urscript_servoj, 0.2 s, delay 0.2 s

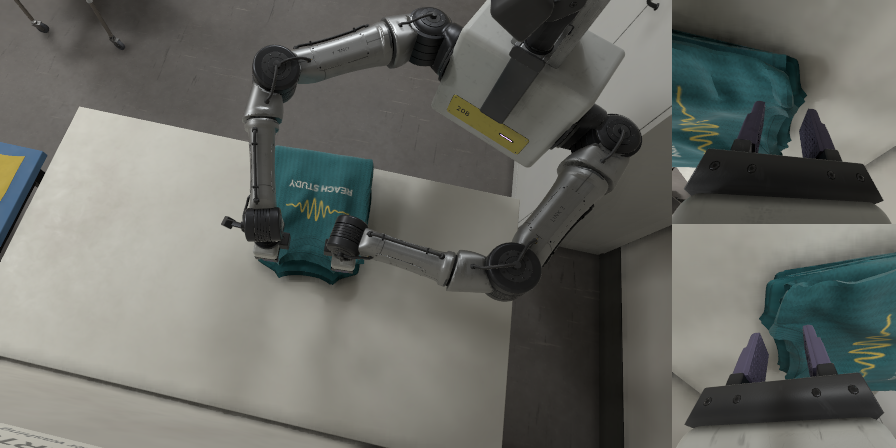R joints 96 35 -110 77 99 -75 -79, 625 -247 126, 0 0 -100, -87 -48 0, 45. L joints 88 1 -96 74 89 -83 12, 539 -91 127, 0 0 -100, 87 48 0, 45. Torso joints 278. Base. Camera 787 30 1138, -29 -18 -94, -60 80 3
servoj([1.6782, 0.6127, -1.9282, 1.3427, 1.7305, -1.3053, -1.3847]) # right
rq_move(133) # right
servoj([1.5293, 0.0149, -1.6788, 1.2885, 1.5609, -1.4534, 0.2117]) # left
rq_move(133) # left
set_torso([0.278])
set_base([0.000, 0.000, 0.0000])

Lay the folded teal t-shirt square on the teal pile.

servoj([1.6743, 0.5608, -1.9477, 1.2730, 1.7568, -1.2915, -1.4083]) # right
servoj([1.5330, 0.0099, -1.7000, 1.2355, 1.5751, -1.4337, 0.1634]) # left
